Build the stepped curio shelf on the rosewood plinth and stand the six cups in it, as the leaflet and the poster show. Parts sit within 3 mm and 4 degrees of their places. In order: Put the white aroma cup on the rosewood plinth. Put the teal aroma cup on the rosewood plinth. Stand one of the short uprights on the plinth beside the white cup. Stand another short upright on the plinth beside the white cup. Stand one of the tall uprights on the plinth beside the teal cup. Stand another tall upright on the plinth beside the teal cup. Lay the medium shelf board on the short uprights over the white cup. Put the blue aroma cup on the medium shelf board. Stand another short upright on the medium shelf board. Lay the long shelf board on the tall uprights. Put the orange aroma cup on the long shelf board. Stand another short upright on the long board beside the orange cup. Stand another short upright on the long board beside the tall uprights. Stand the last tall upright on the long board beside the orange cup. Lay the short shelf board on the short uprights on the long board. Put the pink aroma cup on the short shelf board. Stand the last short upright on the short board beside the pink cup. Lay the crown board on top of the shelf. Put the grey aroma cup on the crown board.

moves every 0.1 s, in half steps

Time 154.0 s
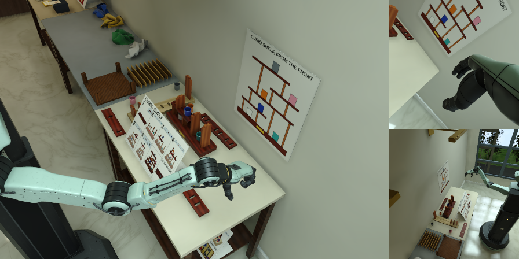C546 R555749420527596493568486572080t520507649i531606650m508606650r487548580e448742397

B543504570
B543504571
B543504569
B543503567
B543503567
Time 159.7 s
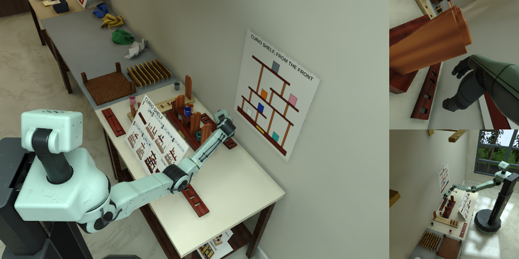C546 R555806551540584537461479590080t520507649i531606650m508606650r487548580e491776441

R500540498e500542500
R500538500e500540500
R500538500e500538500
R500534500e500536500
R500524500e502534502
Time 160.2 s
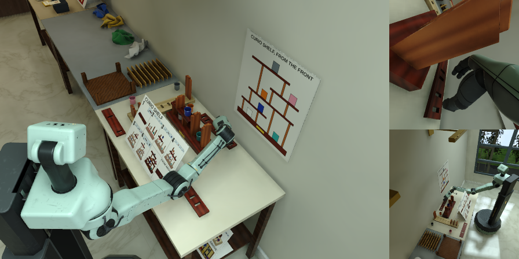C546 R555817551540584537461479590080t520507649i531606650m508606650r487548580e491787441

hold
hold
hold
hold
hold
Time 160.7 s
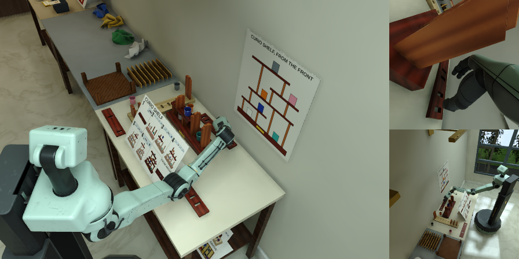C546 R555818551540584537461479590080t520507649i531606650m508606650r487548580e491789441

R508510503
R517518507
R519520507
R514520505
R508518501
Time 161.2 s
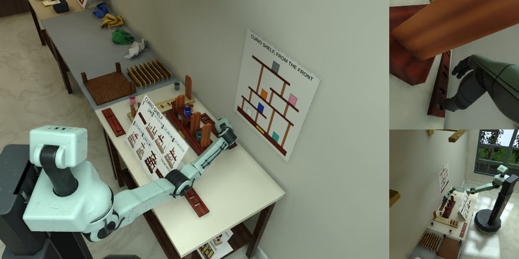C546 R559822552540584537461479590080t520507649i531606650m508606650r487548580e494784443

R500514500
R500506500
R500502500
hold
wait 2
R500502500
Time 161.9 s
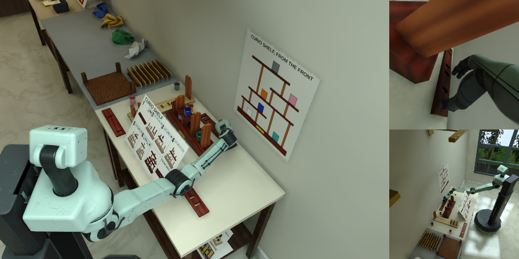C546 R559824552540584537461479590080t520507649i531606650m508606650r487548580e494784443

R500504500
R500506500
R498510500500498500500
R500510496
R503510492
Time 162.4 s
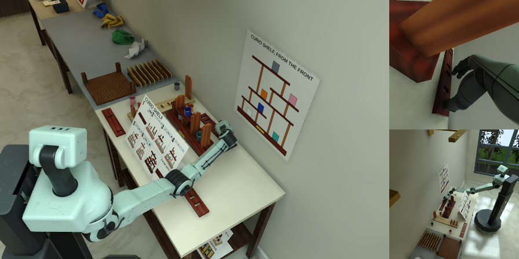C546 R559825552540584537460479589079t518507649i531606650m508606650r487548580e494784442

R505510492
R505510490t502499500
R509510481
R514510471t503495500
R517510459t504494500
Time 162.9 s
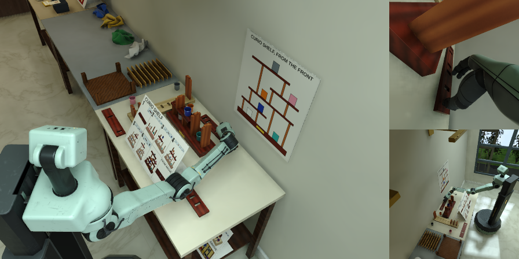C546 R561825547540584537460480589076t517511649i531606650m508606650r487548580e494787440

R520512450t504493500
R522512446t505492500
R524512444t505491500
R524512444t506491500
R524514444t506491500
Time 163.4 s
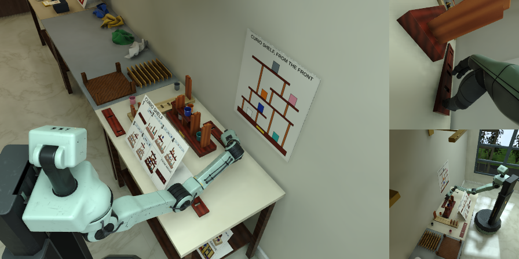C546 R566825533540584537460480589078t518509649i531606650m508606650r487548580e495795432

R524512444
R524514442t507491500
R524514444
R524514444t507491500
R524514444
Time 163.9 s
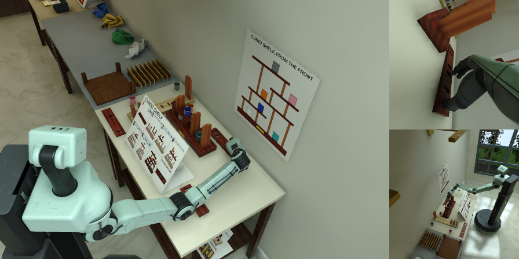C546 R572825519540584537460480589079t518507649i531606650m508606650r487548580e497800424

R524514444t507492499
R524514442t508492499
R524514442
R524514444
R524514444
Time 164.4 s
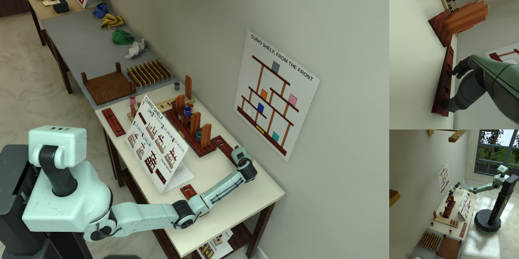C546 R578825504540584537460480589080t519506648i531606650m508606650r487548580e500803416

R522514448
R519512454
R514512469
hold
R504514494t506494500
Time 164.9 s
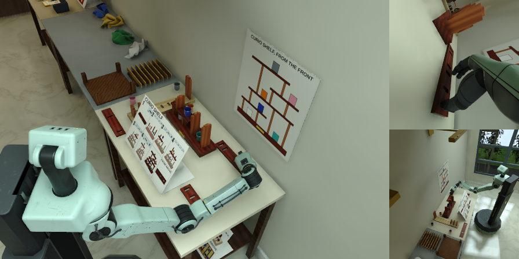C546 R581825497540584537460480589081t520505648i531606650m508606650r487548580e501804412

hold
hold
R502494498
R502488498t505494500
R502492498t503497500
Rt499499500
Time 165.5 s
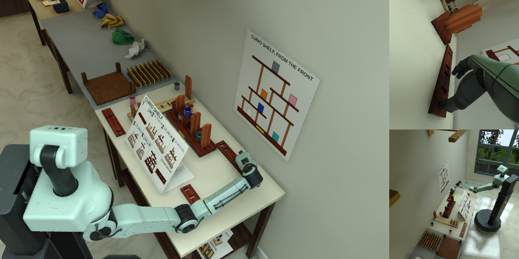C546 R581823496539584537460480589085t525502649i531606650m508606650r487548580e502803412

Rt498501500
Rt497502500
R500500500500502502500t496504500
R496498504500508504500t496504500
R495496508500516506500
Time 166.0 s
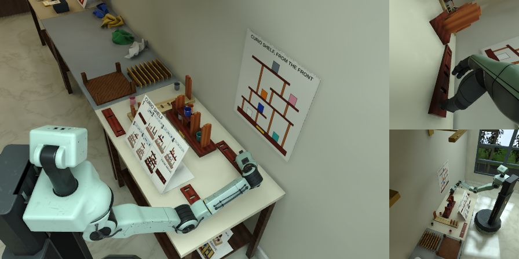C546 R581823496539585536463478590082t521505649i531606650m508606650r487548580e501804412

R493494513499524510500t499502500
R491492517499530514500
R491492517499532514500
R491492517499532514500
R491492517499532514500
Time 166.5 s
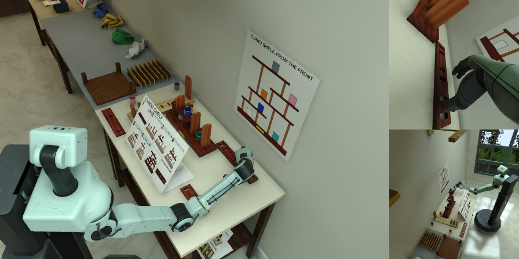C546 R579821500536590525492476597080t520506649i531606650m508606650r487548580e497807415

R489492517499534514500
R491492517499534514500
R491492517499532514500
R493492517499532514500
R491492517499532516500
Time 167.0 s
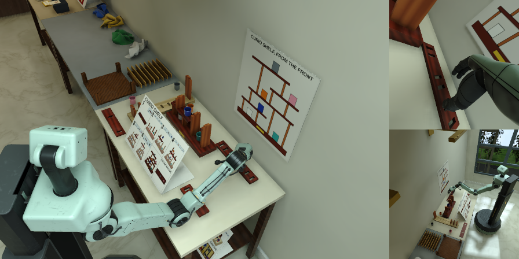C546 R576820504530594514523478595080t520506649i531606650m508606650r487548580e493807421

R491492517499532516500
R491494517497532514500
R493494515497532514500
R493492517499532514500
R491492517499532514500
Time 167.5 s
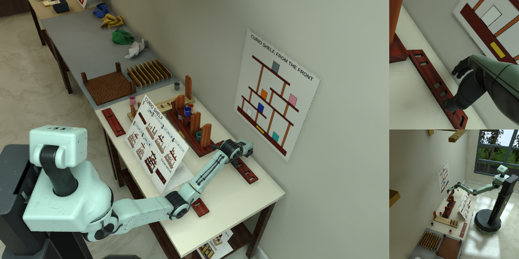C546 R574818508518598506554485583080t520506649i531606650m508606650r487548580e492802428

R491494517497532514500
R493496515497534514500
R493500515499532514500
R493504513499528512500
R495510510499524510500
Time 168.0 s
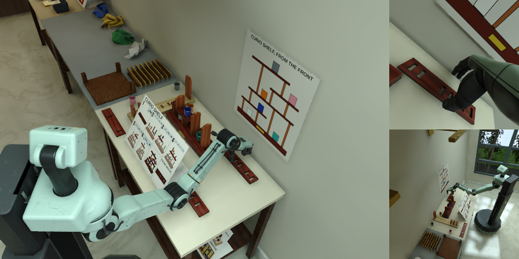C546 R571818512503600501580497560080t520506649i531606650m508606650r487548580e492796435

R496516506498516506500
R498520504500508504500
R498512502500504502500
hold
hold
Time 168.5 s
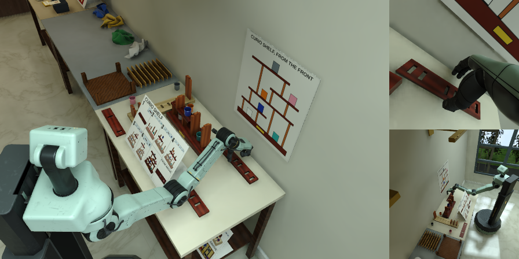C546 R570821513499600500585501553080t520506649i531606650m508606650r487548580e491795436

hold
R500500500
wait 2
R498518500t500504500i500497500m500497500
R498536500t500505500i500496500m500495500
R498540500t500505500i500496500
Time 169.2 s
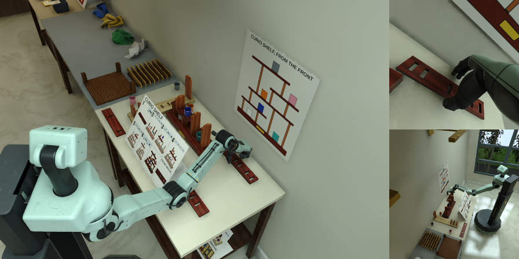C546 R570826513499600500585501553073t520510649i531603650m508602650r487548580e490797436

R498530500t500504500i500496500m500495500
Rt500504500i500496500m500495500
R500504498t500504500i500495500m500495500
R500504498500498500500t500504500i500495500m500495500
Rt500504500i500495500m500494500
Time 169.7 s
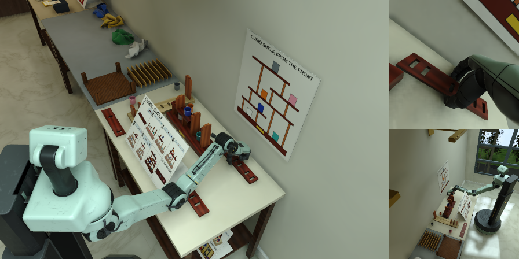C546 R570829513500600500585500553061t520516649i531596650m508596650r487548580e489798435

Rt500504500i500495500m500494500
Rt500499500i500495500m500494500
Ri500494500m500494500
R500502500i500494500m500494500
Ri500499500m500494500
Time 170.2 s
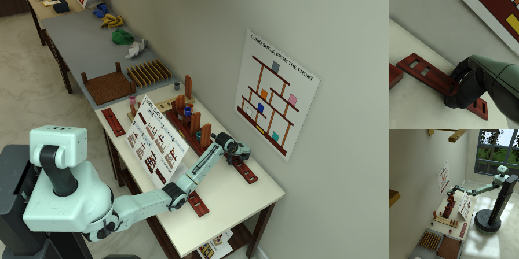C546 R570829513500600500585500553054t520515649i531588650m508588650r487548580e489798435

Rt500501500i500499500m500499500
Rt500516499i499493499m500494498r500500498
Rt502530495i499486497m500488496r500500496
Rt503539491i498481495m499483494
Rt503537491m499482494r500500496
R500498500t503538491i498479495m499480494r500500497
